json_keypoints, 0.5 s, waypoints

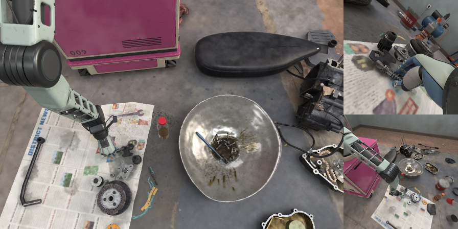R 775 -89 18, 9 7 -99, 97 22 11, 17, tips 13 24 105, 20 55 105, 5 54 105, -8 34 56, -18 33 51. Camera 1017 154 1091, -34 4 -94, 11 99 0
{"arm": {"points": [763.9, -97.0, 136.8, 757.0, -93.2, 15.6, 793.3, -84.9, 19.6], "thumb": [13.0, 24.4, 104.7], "index": [19.8, 54.9, 105.2], "middle": [5.1, 53.9, 105.2], "ring": [-8.2, 33.8, 55.6], "little": [-17.9, 32.8, 50.6]}}

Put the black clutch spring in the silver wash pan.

{"arm": {"points": [764.0, -97.1, 136.8, 765.4, -91.3, 16.5, 784.9, -86.8, 18.6], "thumb": [13.6, 34.7, 101.9], "index": [19.1, 50.2, 104.8], "middle": [5.2, 48.2, 103.6], "ring": [-8.2, 33.8, 53.6], "little": [-17.9, 32.8, 48.6]}}
